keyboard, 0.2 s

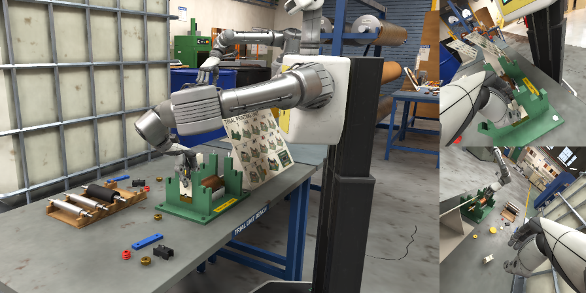R -42 189 1730, 0 100 0, -59 0 -80, 34, tips 14 26 134, 25 76 136, 7 76 136, -11 76 131. L -91 429 1144, 19 98 -12, -58 1 -81, 19, tips 16 -33 134, 25 -68 136, 6 -68 135, -11 -68 132. Base. Camera 539, 1 26 97, 100 -2 0

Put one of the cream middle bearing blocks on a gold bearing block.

R> x1 L> d1 f4 x15 thumb -1 15 8 index 2 -9 5 middle 0 -4 2 ring 0 -3 1
